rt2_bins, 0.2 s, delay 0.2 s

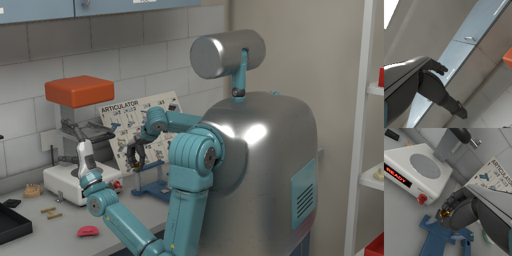R 542 -181 1019, 0 0 -100, 95 -30 0, 19, tips 15 30 124, 25 64 125, 7 64 126. L 497 217 1236, 97 -6 22, 23 8 -97, 96, tips 15 12 123, 21 -106 124, 4 -106 125. Base. Camera -610 1304 1735, 50 -81 -29, -85 -52 -1

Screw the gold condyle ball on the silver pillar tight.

0 128 128 130 128 128 164 180 128 126 128 128 130 128 128 131 128 128 128 128 128 128 128 0 128 128 128 128 128 128 128 128 128 128 128 128
